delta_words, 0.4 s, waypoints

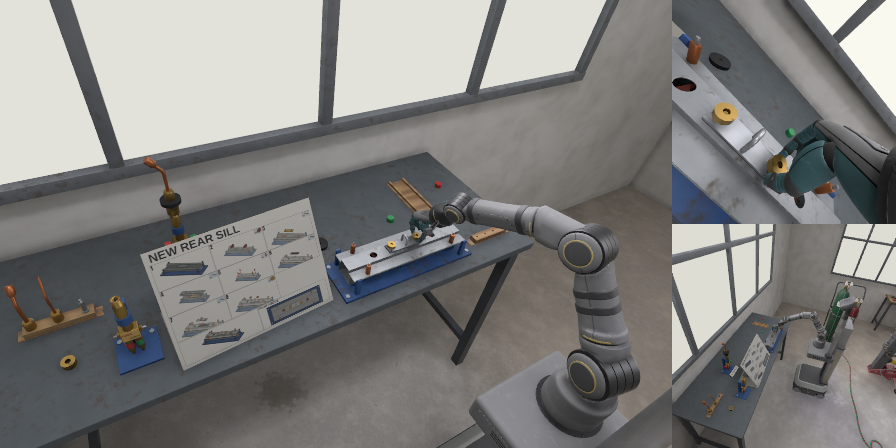R 300 865 914, 0 100 0, -46 0 89, 14, tips 13 21 105, 12 58 106, 6 38 59. Base. Camera 960, 4 67 74, 100 -7 0

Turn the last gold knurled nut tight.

R right 0 close 4t486504500i515497500m500500499
